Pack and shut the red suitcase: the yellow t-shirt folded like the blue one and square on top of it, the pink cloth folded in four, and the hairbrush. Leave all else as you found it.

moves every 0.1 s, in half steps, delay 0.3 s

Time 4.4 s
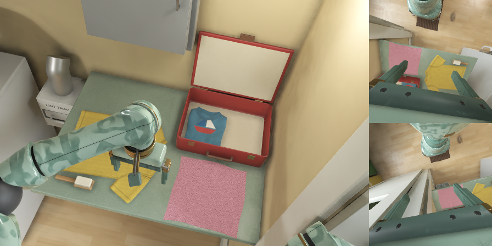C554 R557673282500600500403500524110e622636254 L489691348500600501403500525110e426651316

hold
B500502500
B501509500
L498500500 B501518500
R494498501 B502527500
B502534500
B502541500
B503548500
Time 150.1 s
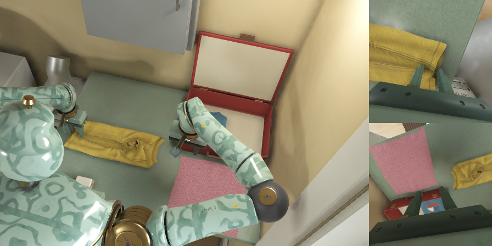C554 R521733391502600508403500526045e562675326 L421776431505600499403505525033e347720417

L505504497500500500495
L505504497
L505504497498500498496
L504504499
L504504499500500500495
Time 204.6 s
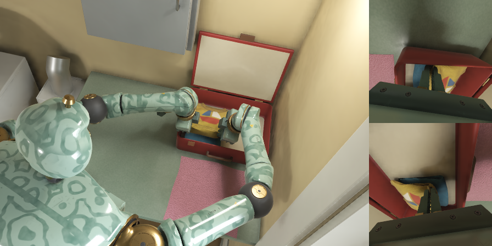C554 R553762428476592531477526406004e563704339 L526763435516596522523474594007e446720418

R497504491 L497506491496500499500
R495504491496500499500 L497506491496500501500
R498506489 L498506489496500501500
R499504492498500502500 L498504489
R497504491498500502500 L497504493498500502500
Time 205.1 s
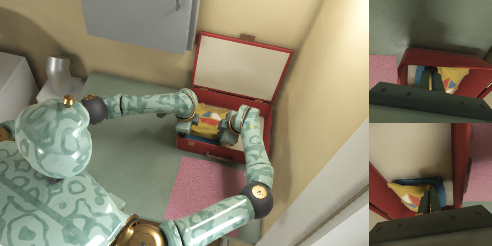C554 R553764427475592529477524406004e563704338 L526764433516597520523477595007e446720417

R497502493 L497504493498500502500
R499502496498500500510 L499502494498500500505
R499500496498500500508 L499500496
R499500496498500500508 L498500498500500500511
R499498496 L497498495
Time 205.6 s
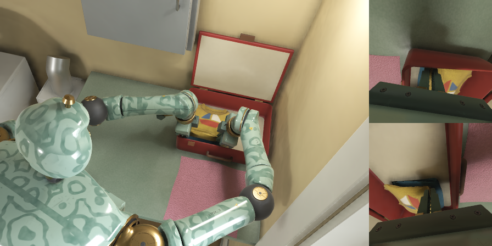C554 R553765425475593527477522405004e564704337 L526765431515597518523479595007e446721417

R497498493500500500506 L497498493500500500517
R495498491 L497500491
R497498491 L497500491
R499498494 L497498493
hold
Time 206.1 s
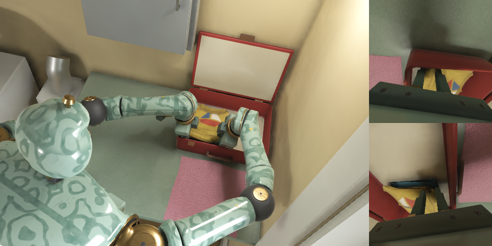C554 R552765424475593526477521405024e564704337 L525765430515597518523479595024e445722417

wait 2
R498496498 L500496498
R497494495498500502500 L499492496498500502500
R497488493 L497488493496500501500
R497486493496500501500 L497486493
R499482494496500501500 L497484493496500501500
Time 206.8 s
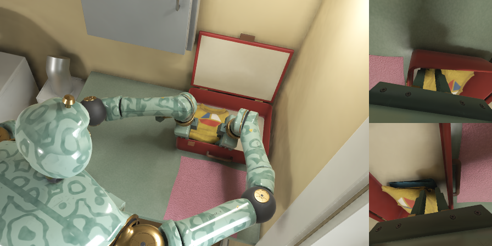C554 R552765423475593526477521405024e565704336 L525765429515597518523479595024e445722417

R497482493496500501500 L499480494496500501500
R499480496 L499478494496500501500
R499478496496500501500 L499480496
R499478496 L498480498498500500500
R498482498 L498480498496500499500
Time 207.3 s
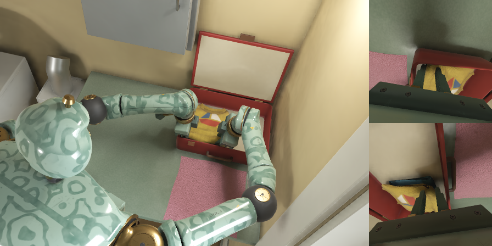C554 R552761421474594523476517404024e565702336 L525762428514598514523483596024e446720418

R498486498498500500500 L498484498
R498488500 L498490498
L500494500500500502500
L500496500
R500498498
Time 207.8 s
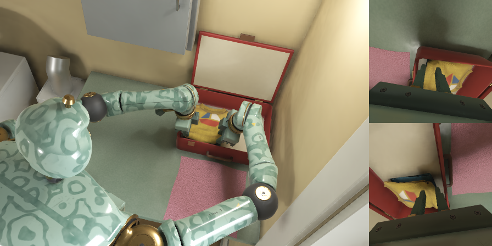C554 R552757420473594521476515404024e565699336 L524757427514598511523486596024e446718418

hold
hold
hold
R500496500 L498494500
R500490498 L498490500
R500486498 L496486499
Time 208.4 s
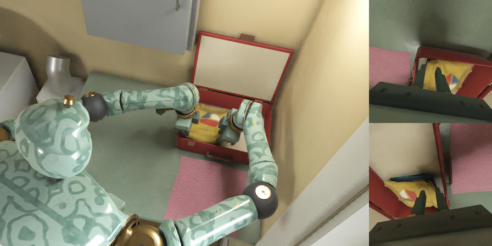C554 R552756420473594521476514404024e564699336 L524756427513599511523486596024e447717418

R500484498 L496484497
R500482498 L496484497
R500482498 L496484497
R498480498 L494482497
R498480498 L494478497
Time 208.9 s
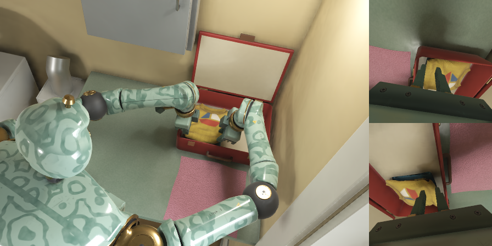C554 R552754420473594521476514404024e565698336 L524754427513599511523486596024e446716418

R500478498 L494478497
R501478496 L492478497
R499478496 L491478494
R498478498 L491478492
R498476498 L491478492
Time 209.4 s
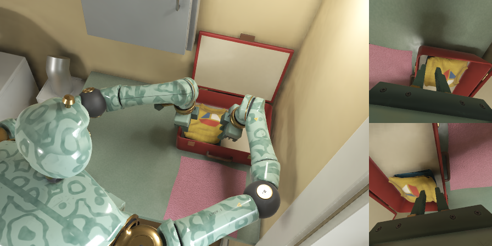C554 R552749420473594521476514404024e565695336 L523749426513598511523486596024e446713419

R499478496 L492478490
R499482496 L492482490
R499484496500498500500 L490484488500502500500
R499484496498492498500 L488484488500510502500
R497484495497486495500 L486486485499518504500
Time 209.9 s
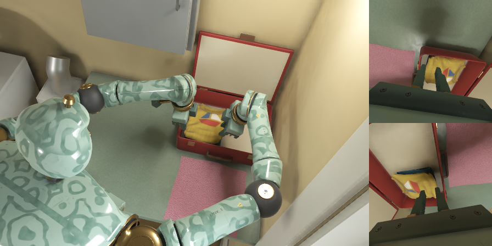C554 R552743419473594521476514404024e565692335 L521743425513598511523486596024e445711421

R494486497495482493500 L483486479497522506500
R492488497495480491500 L481488472497524506500
R492486497496478489500 L479488468497526506500
R491486496494478491500 L478488466497528508500
R489486496494478491500 L476488461497528508500
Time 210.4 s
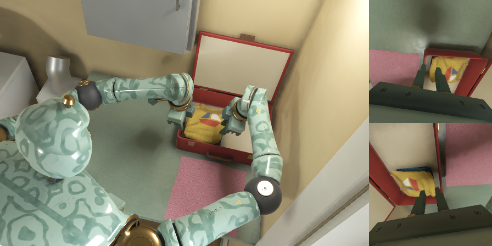C554 R552739418474595516486513402024e564689336 L518740421512599509534487593024e443709423

R487490496495480491500 L477490459499526506500
R491492496497486493500 L483492473499516504500
L492496488
R500500500500500500500
hold
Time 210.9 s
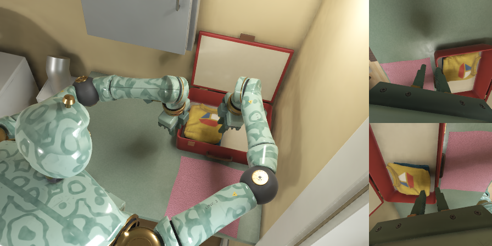C554 R549736418480598507506509401024e561685341 L512737412508600505556492582024e441707425

R498498498500498500500 L498498498500502502500
R492496497499490496500 L489496480499512504500
R487492496495482491500 L481492460497524506500
R483490495495478491500 L476492451497528506500
R481492495495476491500 L477494449497530506500
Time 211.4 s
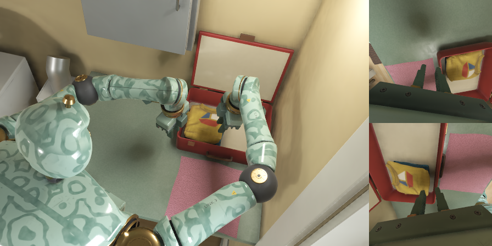C554 R549736417481598506509508401024e560684341 L511737410507600504559493581024e441706425

R483496493494476489500 L480494450497530508500
R483496493496476489500 L484496451497530508500
R479498492497472493500 L487500449499530504500
R477502490501466496500 L491502448500532502500e512492490
R476504486502464498500 L497504447500532500500e515494486
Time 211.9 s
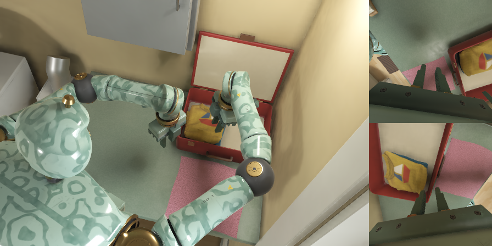C554 R545735416489599499529502404024e558680344 L506735399502600501577498564024e442703425

R475506483502464498500 L500508443500534500500e519496483
R471508483502464498500e501492492 L505512440500534500500e522500480
R469512482502464498500 L507516440498532500500
R467514482502466498500 L509516441498530500500
R469516480502466498500 L509518441500532500500
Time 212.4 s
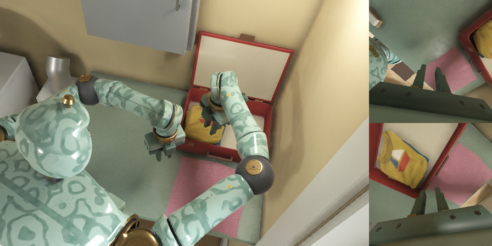C554 R539736413494600497556501417024e557679344 L504736385500600501592500538024e445702422

R471516483502466498500 L510520445500532500500e524508470
R471518483502466498500 L511522449500530500500
R472518485502468498500 L510522455500528500500
R476520488502468498497 L509524459498528500497
R481520491502468498497 L508524465498528498497e512520478
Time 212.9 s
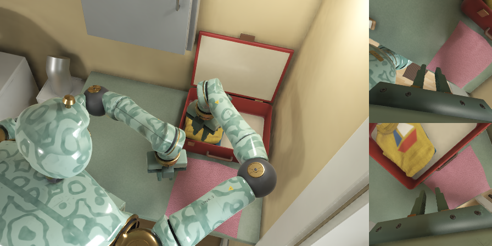C554 R531740409497600498580501439024e558678342 L506741369500600500600500510024e452705414

R483520491500470498500 L507522473500528498500e509512483
R487518494500474498500 L506522479500524498500e506514487
R491520496502480498500 L503522482500518500500e504522487
R494524499502488498500 L502524488500510500500
R494528499 L502526490
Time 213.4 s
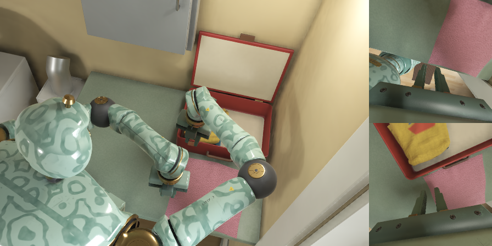C554 R525745406499600499594501465021e559680342 L508748359500600500599500483021e456709407

R494530499 L502528490e499516496
R496532499 L501530492e500506498
R496534499 L501530494e500504500
R496534499 L501528494e500504500
R496534499 L501528496e498506500
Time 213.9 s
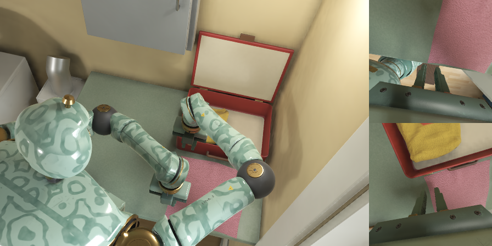C554 R523752406500600500597500475021e559683343 L509755356500600500597500475021e457715404

R498532500 L501528496e498508498
R498530500 L499526496e498510498
R498528498 L499524496e498512498
R498526500 L498522498e498514498
R498524500 L500520498
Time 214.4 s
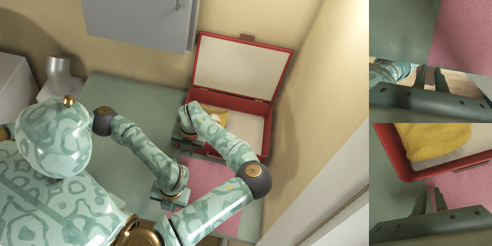C554 R522761406500600500597500475021e559688345 L510763355500600500597500475021e457716403

R500520500 L500518498
R500518498 L500514498
L500508500
L498502500
hold
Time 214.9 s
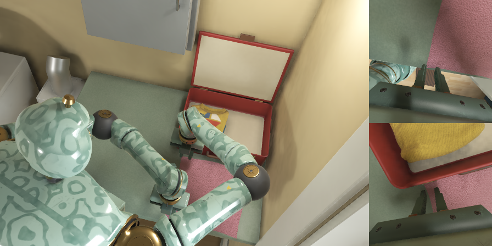C554 R522768406500600500597500475021e559692346 L510769354500600500597500475021e457719403

hold
R500502500 L502502500
R500506500498500500500 L504504501498500500500
R498510500 L506508499496500501500
R498512502498500502500 L508510501496500501500
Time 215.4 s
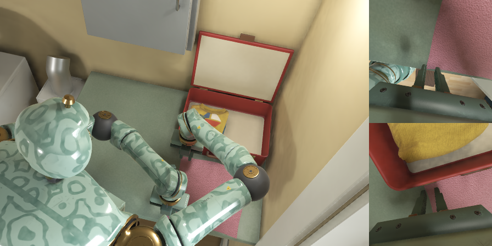C554 R522770405500600500597500475021e559693346 L510770354500600500597500475021e456720403

R500514500498500502500 L506514499496500501500e497520493
R500514500496500501500 L504516499496500501500
R498514500 L501516496
R498514500 L500514498498500500500
R500512498 L500512498
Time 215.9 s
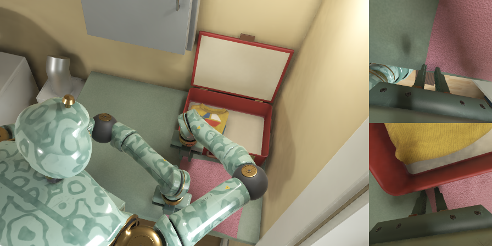C554 R522772406499600498597500475021e558695347 L511772355499600497597500475021e456723401

R500510498 L500510498
R500508500 L500508498
R498506500
L498502500
hold
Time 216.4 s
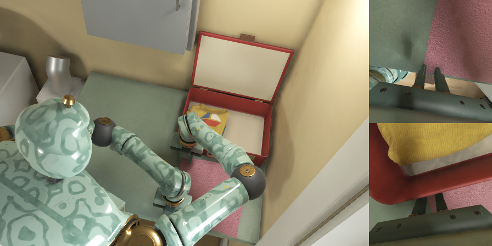C554 R522776406499600497597500475021e558697348 L512776354499600495597500475021e455726400

hold
hold
R500500500
hold
R500502500 L500504500
R500502500500500500497 L500504500500500500497
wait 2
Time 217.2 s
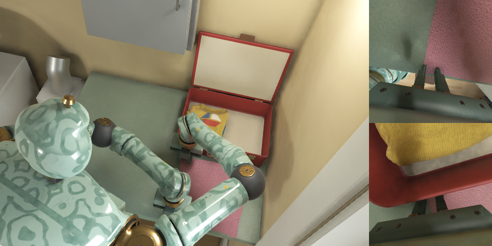C554 R522777406499600497597500475021e558698348 L512777354499600495597500475021e455727400

R500502500498500500497 L498504500500500502497
hold
R500502500500500500500
hold
R500502498500500500497 L500504500500500500497
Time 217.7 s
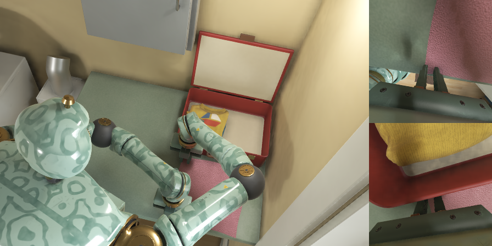C554 R522777406499600496597500475015e558698348 L512777354498600495597500475016e455727400

hold
hold
R500502500
R500502500500500500497 L498504500500500500497
L498504500500500500497
R500502500500500500497 L500504500498500500497
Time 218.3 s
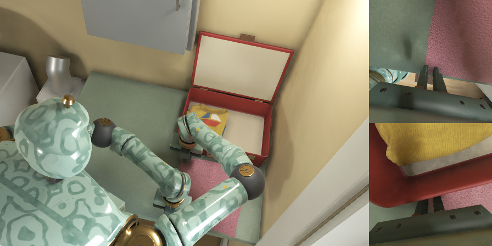C554 R522777406499600497597500475013e558698348 L512777354499600495597500475013e455727400

hold
R500502498500500500504 L500504500500500500497
hold
R500502500500500500495
hold
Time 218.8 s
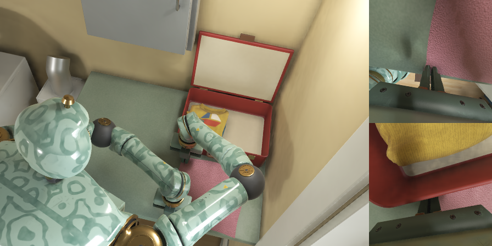C554 R522777406499600497597500475003e558698348 L512777354499600495597500475000e455727400

hold
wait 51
R496496501 L494500501
R491490503 L489494502
R487482504 L485484503
R483476505 L483476505
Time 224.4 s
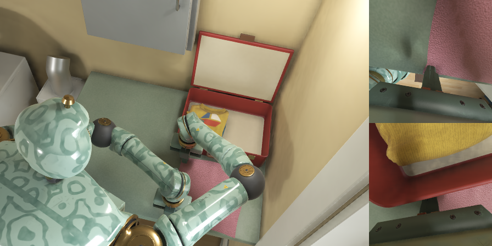C554 R522777406499600497597500475000e558698348 L512777354499600495597500475000e455727400

R479474504 L479474506
R477472506 L479472506
R477470506 L477470506
R477470506 L477470506
R479474504 L479474504
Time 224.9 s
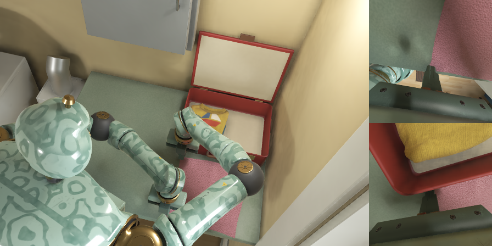C554 R518772407499600497597500475000e556695350 L507772355499600495597499475000e454724405

R481476505 L481476505
R483480503 L485480503
R487484504 L489484502
L494492501500500502500
hold
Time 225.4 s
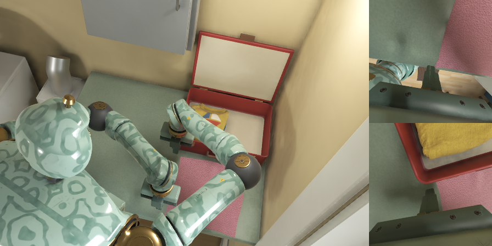C554 R513765409499600497597500475000e554691352 L502765357499600495597499475000e452719410

hold
hold
B500500499
B500500489
B500500473
B500500461
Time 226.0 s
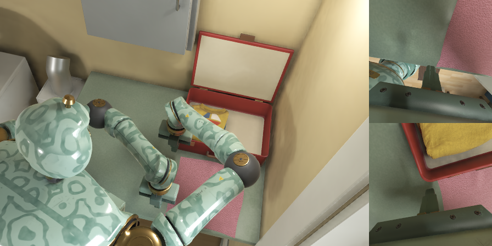C554 R511763409499600497597500475000e553690353 L501764357498600495597500475000e452717411

B500500462
B500500475
hold
hold
hold
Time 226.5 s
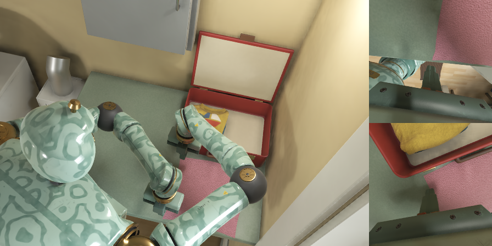C554 R520763401499600497594500466000e556690341 L505764350498600495594500466000e461717409

hold
hold
R501500504500498500510 L506500503500498500507
R505502509500496500514 L513500508502496500513
R508504512500494500500 L520502514502496498500
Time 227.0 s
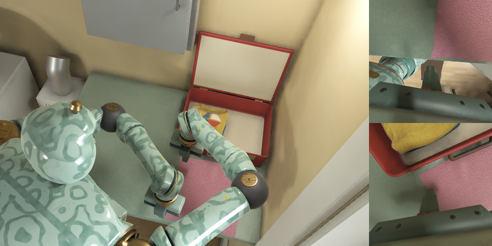C554 R521763400499600497593500464000e557690339 L505764349498600495593500464000e462717408

R510508514500494500512 L524506516504494499511
R509514516500492498500 L525512517504492499500
R510518514502492498511 L524516514504492499511
R506520509502490500500 L521518510504492499500
R503522507500492500500 L515522505505492497500
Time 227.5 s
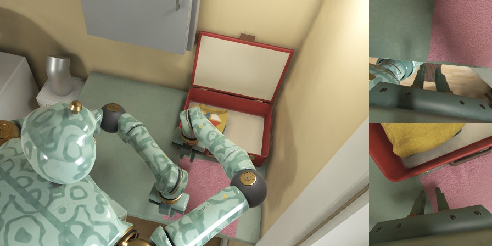C554 R523764402499600497595500468026e556691341 L509764352498600497595500468024e463717408

R501524504500494500500 L510526502503494496500
R500526502 L504526501
R500522498 L502524498500498500500
R498518498 L500522498500500500503
R498510498 L500514500
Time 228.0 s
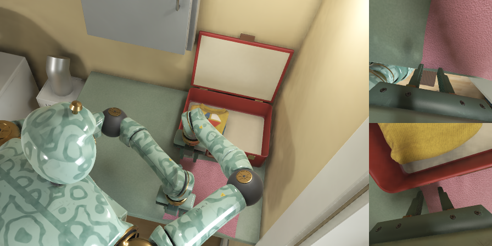C554 R525770405499600497597500475037e555694343 L514770354500600500597500474035e463719405

L500504500
hold
R500498500
hold
hold
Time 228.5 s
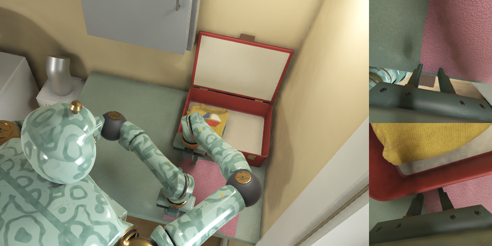C554 R524774405499600497597500475037e555697343 L515775354500600500597500474038e463723404

hold
R500502498 L500502500
R502504498 L500504500
R502506498 L502506498
R502508498 L502508498
R502508498 L500508498
R502508500 L500508498
R500508500 L500508500
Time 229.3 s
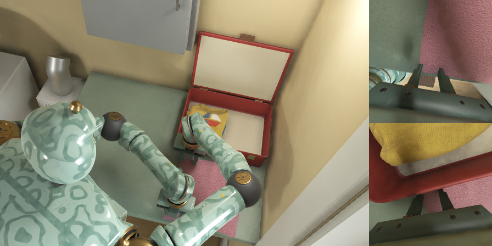C554 R525775405499600497597500475037e555697343 L515775354500600500597500475038e463723404

R498506500 L500506500
L498506500500500500497
L498504500500500500509
hold
hold
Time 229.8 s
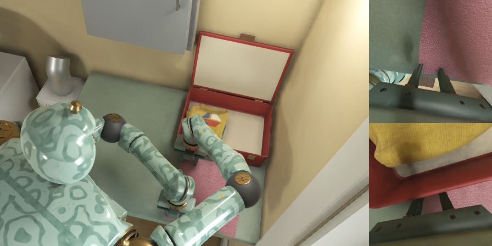C554 R525777405499600498597500475037e555698343 L515777354500600500597500474038e463724403

hold
hold
R500504498500500498496 L500504500500500500496
hold
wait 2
R500504500498500500496 L500504500500498500496
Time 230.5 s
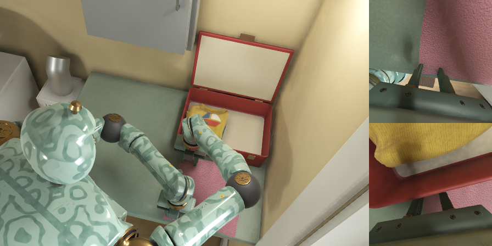C554 R525777405499600498597500475037e555698343 L515777354500600500597500474035e463724403

hold
R500504498500500500500
hold
R500504498500500500496 L498506500500500500496
hold
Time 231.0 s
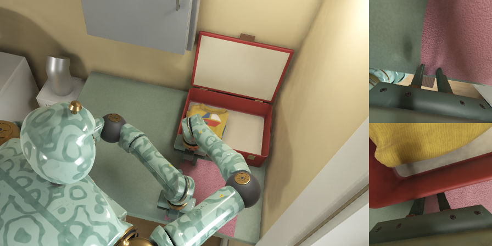C554 R525777405499600498597500475029e555698343 L515777354500600500597500475029e463724403

hold
hold
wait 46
R500504500498500500496 L500506500500500502496
hold
hold
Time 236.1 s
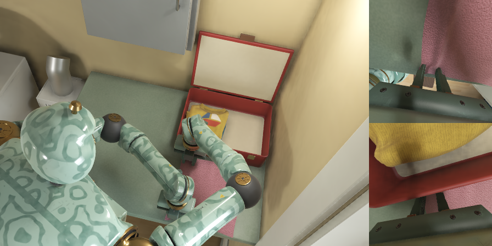C554 R525777404499600498597500475025e555698343 L515777354501600500597499475025e463724403

L498504500500500500497
hold
hold
hold
hold
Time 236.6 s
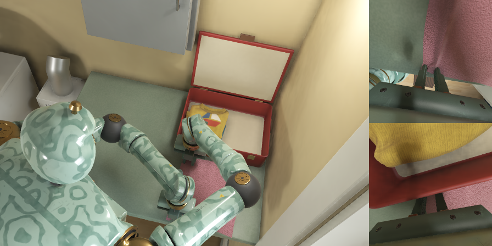C554 R525777405499600497597500475021e555698343 L515777354500600500597500475019e463724403

hold
L500506500500500500503
hold
hold
L498504502500500500497
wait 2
L500506500
